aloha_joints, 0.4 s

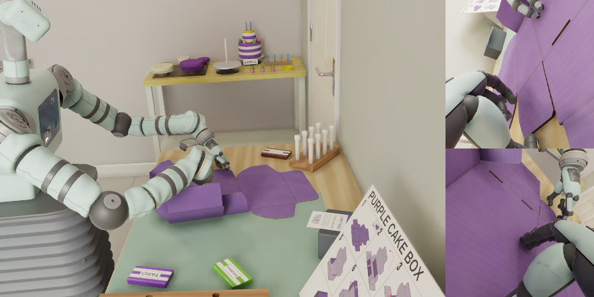R joints 54 30 -45 81 95 -75 -17, 516 -32 813, 1 2 -100, 16 99 2, 81, tips 13 -7 102, 18 89 104, 3 90 105. L joints 35 35 -21 83 83 -58 -43, 590 181 806, 40 -7 -91, -36 90 -23, 29, tips 13 -10 91, 13 -68 92, 5 -37 62. Torso joints 231. Base. Camera 552 -1316 1533, 2 92 -40, 100 -6 -8
[0.614, 0.608, -0.363, 1.454, 1.455, -1.007, -0.747, 0.36, 0.013, -0.010, 0.091, 0.013, -0.068, 0.092, 0.005, -0.037, 0.062, 0.944, 0.520, -0.783, 1.418, 1.665, -1.301, -0.298, 1.00, 0.013, -0.007, 0.102, 0.018, 0.089, 0.104, 0.003, 0.090, 0.105, 0.231, 0.000, 0.000, 0.000]

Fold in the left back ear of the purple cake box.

[0.629, 0.581, -0.379, 1.440, 1.412, -0.992, -0.723, 0.36, 0.013, -0.011, 0.091, 0.013, -0.068, 0.092, 0.005, -0.036, 0.062, 0.945, 0.506, -0.795, 1.381, 1.660, -1.306, -0.312, 1.00, 0.012, -0.005, 0.103, 0.018, 0.089, 0.104, 0.003, 0.086, 0.107, 0.230, 0.000, 0.000, 0.000]
